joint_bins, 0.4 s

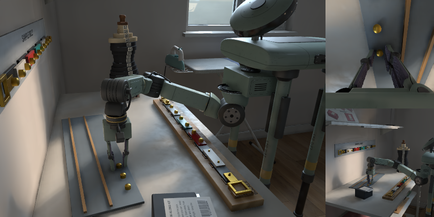R joints 25 106 -79 86 -74 101 -26, 736 188 28, 0 0 -100, 100 0 0, 27. Torso joints 449. Base. Camera 809 947 514, -26 -89 -37, -96 27 2

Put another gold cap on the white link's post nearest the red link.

128 128 128 128 128 128 128 27 128 128 128 128
